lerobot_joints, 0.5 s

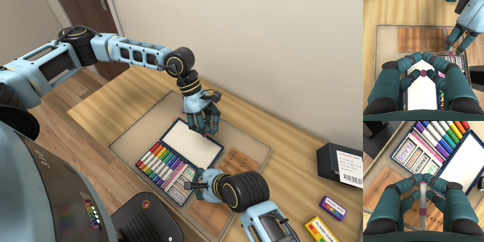R joints 68 61 -88 128 84 -60 14, 350 -101 874, -3 43 -90, 65 70 31, 0, tips 19 -7 131, 19 6 131, -19 12 131, -19 -13 132. L joints 81 37 -85 101 -78 59 -114, 463 -16 967, -2 -60 -80, -99 -10 10, 0, tips 19 4 131, 19 -9 131, -19 -13 131, -19 13 131. Torso joints 691. Base. Camera 225 -176 1431, 35 43 -83, 75 -67 -3
{"right_j1.pos": 67.9, "right_j2.pos": 61.4, "right_j3.pos": -88.2, "right_j4.pos": 128.0, "right_j5.pos": 83.5, "right_j6.pos": -60.3, "right_j7.pos": 13.6, "right_grip.pos": 0, "right_thumb_x.pos": 18.6, "right_thumb_y.pos": -7.1, "right_thumb_z.pos": 130.5, "right_index_x.pos": 18.6, "right_index_y.pos": 5.9, "right_index_z.pos": 130.6, "right_middle_x.pos": -18.6, "right_middle_y.pos": 12.1, "right_middle_z.pos": 131.5, "right_ring_x.pos": -18.6, "right_ring_y.pos": -13.5, "right_ring_z.pos": 131.6, "left_j1.pos": 80.7, "left_j2.pos": 36.6, "left_j3.pos": -85.0, "left_j4.pos": 100.6, "left_j5.pos": -77.9, "left_j6.pos": 58.7, "left_j7.pos": -114.1, "left_grip.pos": 0, "left_thumb_x.pos": 18.6, "left_thumb_y.pos": 4.0, "left_thumb_z.pos": 130.7, "left_index_x.pos": 18.6, "left_index_y.pos": -9.1, "left_index_z.pos": 130.5, "left_middle_x.pos": -18.6, "left_middle_y.pos": -12.9, "left_middle_z.pos": 131.1, "left_ring_x.pos": -18.6, "left_ring_y.pos": 13.1, "left_ring_z.pos": 131.2, "t1.pos": 691.2, "forward.pos": 0.0, "left.pos": 0.0, "turn_left.pos": 0.0}

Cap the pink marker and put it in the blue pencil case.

{"right_j1.pos": 71.3, "right_j2.pos": 46.5, "right_j3.pos": -98.5, "right_j4.pos": 136.1, "right_j5.pos": 48.2, "right_j6.pos": -73.6, "right_j7.pos": 9.9, "right_grip.pos": 0, "right_thumb_x.pos": 18.6, "right_thumb_y.pos": -5.1, "right_thumb_z.pos": 129.6, "right_index_x.pos": 18.6, "right_index_y.pos": 2.4, "right_index_z.pos": 128.9, "right_middle_x.pos": -18.6, "right_middle_y.pos": 6.5, "right_middle_z.pos": 129.6, "right_ring_x.pos": -18.6, "right_ring_y.pos": -7.0, "right_ring_z.pos": 129.5, "left_j1.pos": 80.2, "left_j2.pos": 37.2, "left_j3.pos": -85.7, "left_j4.pos": 105.3, "left_j5.pos": -75.1, "left_j6.pos": 58.7, "left_j7.pos": -115.6, "left_grip.pos": 0, "left_thumb_x.pos": 18.6, "left_thumb_y.pos": 1.6, "left_thumb_z.pos": 129.9, "left_index_x.pos": 18.6, "left_index_y.pos": -5.8, "left_index_z.pos": 129.4, "left_middle_x.pos": -18.6, "left_middle_y.pos": -7.2, "left_middle_z.pos": 129.3, "left_ring_x.pos": -18.6, "left_ring_y.pos": 7.2, "left_ring_z.pos": 129.3, "t1.pos": 692.0, "forward.pos": -0.2, "left.pos": 0.1, "turn_left.pos": 0.0}
